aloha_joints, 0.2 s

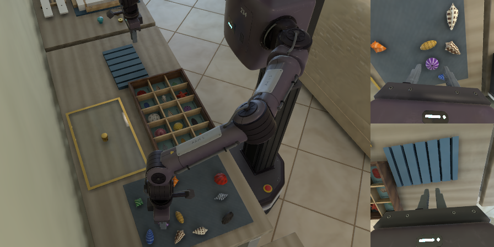R joints 101 80 -114 103 -76 -1 -67, 410 -423 132, 0 0 -100, 0 -100 0, 16. L joints 89 44 -121 60 -61 15 90, 564 399 53, 0 0 -100, 34 94 0, 56. Torso joints 798. Base. Camera 687 898 1198, -23 -57 -79, -93 37 0
[1.549, 0.762, -2.106, 1.045, -1.070, 0.253, 1.574, 0.51, 1.758, 1.388, -1.987, 1.804, -1.332, -0.021, -1.163, 0.15, 0.798, 0.000, 0.000, 0.000]

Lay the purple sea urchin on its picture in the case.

[1.500, 0.735, -2.105, 0.998, -1.035, 0.258, 1.559, 0.51, 1.758, 1.388, -1.987, 1.804, -1.332, -0.021, -1.163, 0.15, 0.798, 0.000, 0.000, 0.000]
